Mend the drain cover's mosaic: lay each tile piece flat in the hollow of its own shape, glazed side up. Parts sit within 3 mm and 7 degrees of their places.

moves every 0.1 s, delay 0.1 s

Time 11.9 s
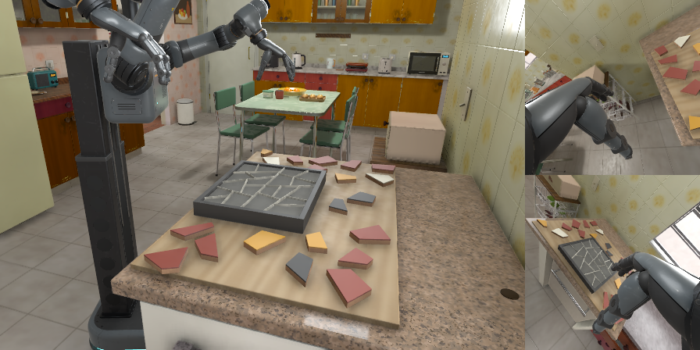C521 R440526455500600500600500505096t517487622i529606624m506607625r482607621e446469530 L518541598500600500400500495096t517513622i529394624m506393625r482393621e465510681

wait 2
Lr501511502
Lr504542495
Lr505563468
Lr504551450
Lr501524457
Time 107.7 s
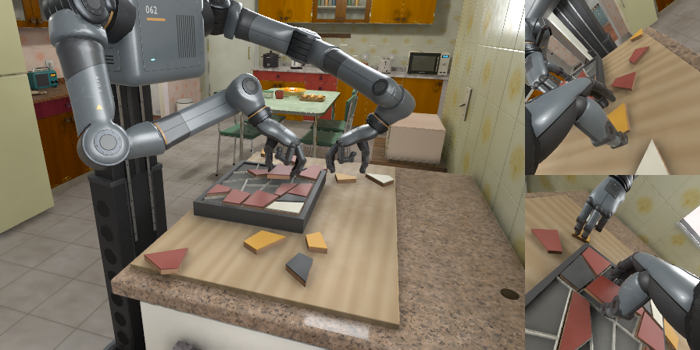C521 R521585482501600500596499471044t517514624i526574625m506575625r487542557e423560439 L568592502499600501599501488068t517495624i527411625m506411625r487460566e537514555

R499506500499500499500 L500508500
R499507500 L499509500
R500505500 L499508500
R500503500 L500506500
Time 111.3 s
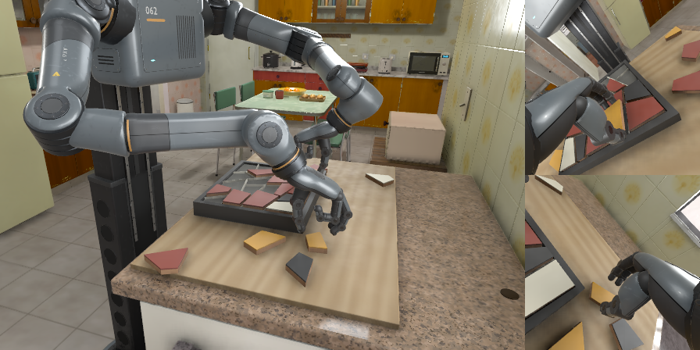C521 R534591416503600501600497505045t517516623i526578625m506578624r487540567e419541411 L536584478492600502595508471052t517488623i527420625m506421624r487458557e536513546

R500502501
hold
hold
R499502500 L500500500501499499500
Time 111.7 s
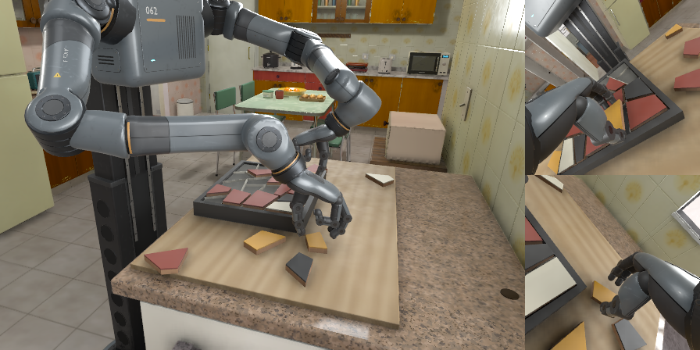C521 R534592416503600501600497505045t517516623i526578625m506578624r487540567e419541412 L535585477492600502595509471052t517488623i527420625m506421624r487458557e536514545

R499505500 L500502500502499499500
R500507500 L500504500
R500509500 L500504500
R500509500 L500504500
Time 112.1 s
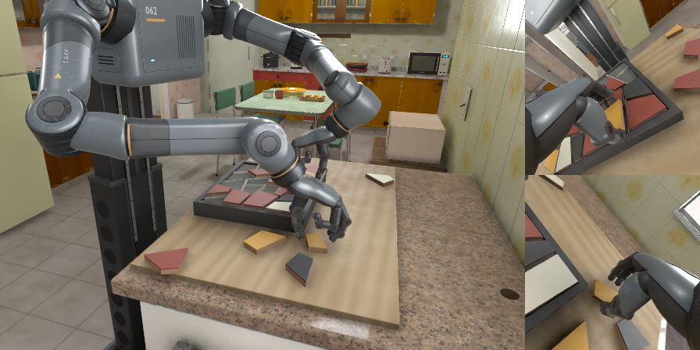C521 R534594416503600501600497505045t517516623i526578625m506578624r487540567e419542412 L535586478493600504596508472052t517488623i527420625m506421624r487458557e536514545

R500507501 L500504500
R499505500 L500503500
R499504500t500503500i500497500m500497500 L499502500t501489499i500505499m500505499r500499499
Rt500505500i500495500m500495500 Lt500496500i500502500m500502500r500500499
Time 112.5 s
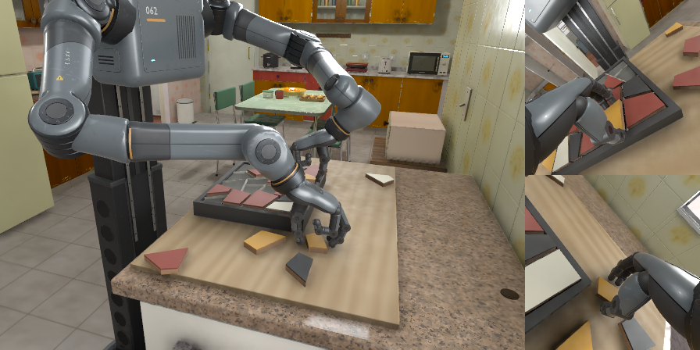C521 R534597416503600501600497505045t517516623i526578625m506578624r487540567e419543413 L535588477493600504596508472052t517488623i527420625m506421624r487458557e535515544

Rm500495500 Lt500501500i500499500m500499500r500501500
Rt500504500i500495500m500495500 Lt500501500i500499500m500499500r500501501
Rt500503500i500495500m500495500 Lt500502500i500498500m500498500
Rt500503500i500495500m500495500 Lt500502500i500498500m500498500
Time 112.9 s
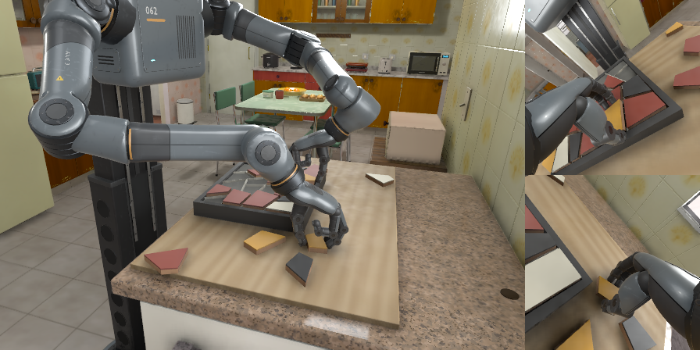C521 R534598416503600501600497505034t517521623i526572625m506571625r487540567e419543413 L535588477493600504596508472055t517490623i527418624m506419625r487458557e535515544

Rt500499500i500495500m500499500 Lt500505500i500495500m500493500r500500503
Ri500499500 Lt500504500m500494500r500501505
Rt500505499i500498499m500498499r500500499 Lt500502500r500501505
Rt501512498i500497499m500495498r500500497 Lr500501505
